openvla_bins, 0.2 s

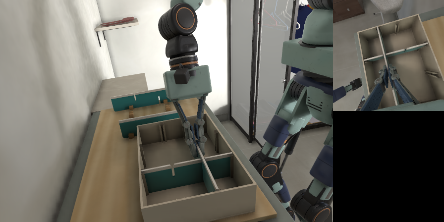R 70 84 524, 17 98 13, -98 18 -7, 3. Base. Camera 1213, -13 -89 -44

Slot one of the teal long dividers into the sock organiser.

128 132 130 128 128 128 0 128 128 128
